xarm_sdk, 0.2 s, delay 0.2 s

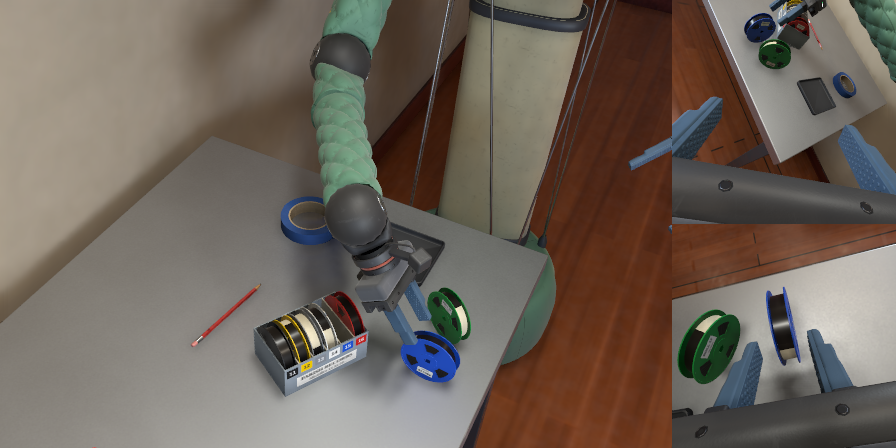R 933 13 104, 7 53 -85, 99 -13 -1, 44. L 652 313 240, 45 -74 -50, -67 -65 36, 110. Camera 1712 135 1007, -70 -23 -67, -34 94 3
right.set_servo_cartesian([933.4, 13.1, 104.4, -179.6, -32.3, 82.3])
right.set_gripper_position(337)
left.set_servo_cartesian([651.6, 313.1, 240.4, 144.2, -52.1, -16.1])
left.set_gripper_position(850)

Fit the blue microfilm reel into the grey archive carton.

right.set_servo_cartesian([934.1, 16.2, 89.4, -179.8, -32.3, 82.3])
left.set_servo_cartesian([651.4, 313.2, 240.6, 144.3, -52.1, -16.1])
